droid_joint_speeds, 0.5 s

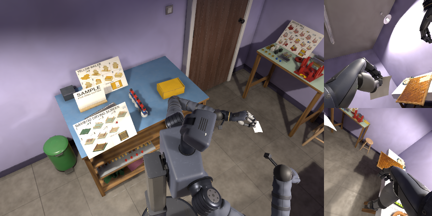R joints 63 43 -33 122 59 -108 43, 496 -201 1287, 0 0 -100, 98 18 0, 80, tips 15 -1 125, 21 95 126, 4 94 125, -13 95 122, -28 95 107. L joints 25 62 -34 126 -21 -14 85, 546 159 1274, 73 -50 -47, -39 27 -88, 0, tips 15 -40 123, 21 -51 125, 5 -52 124, -12 -49 121, -28 -49 109. Torso joints 870. Base. Camera -219 -547 2397, 17 65 -74, 97 -26 0

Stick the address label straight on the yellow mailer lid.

[0.00, 0.00, 0.00, 0.01, 0.00, 0.00, 0.00, 0.17, 0.000, 0.000, 0.000, 0.000, 0.000, 0.000, 0.000, 0.000, 0.000, 0.000, 0.000, 0.000, 0.000, 0.000, 0.000, -0.02, 0.01, 0.02, 0.01, 0.00, 0.00, 0.01, 1.00, 0.000, 0.000, 0.000, 0.000, 0.000, 0.000, 0.000, 0.000, 0.000, 0.000, 0.000, 0.000, 0.000, 0.000, 0.000, 0.000, 0.165, 0.017, 0.413]
